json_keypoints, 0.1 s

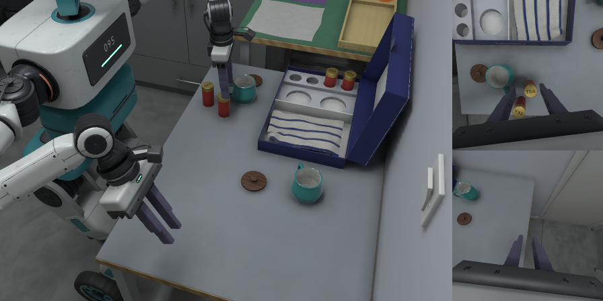R 451 -360 219, 42 1 -91, 0 -100 -1, 26. L 367 251 108, 7 2 -100, 16 -99 0, 65. Base. Camera 717 -773 945, -23 65 -72, 95 32 -1
{"right": {"points": [400.9, -361.2, 328.3, 451.3, -337.6, 219.6, 451.4, -383.3, 219.3]}, "left": {"points": [358.3, 249.4, 227.3, 373.8, 209.4, 107.5, 360.1, 293.0, 107.8]}, "base": [0.0, 0.0, 0.000]}

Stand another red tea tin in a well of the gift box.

{"right": {"points": [400.9, -361.0, 328.3, 451.4, -337.4, 219.6, 451.5, -383.1, 219.3]}, "left": {"points": [349.7, 242.3, 227.4, 362.6, 201.3, 107.7, 349.8, 285.0, 107.6]}, "base": [0.1, 0.0, 0.000]}
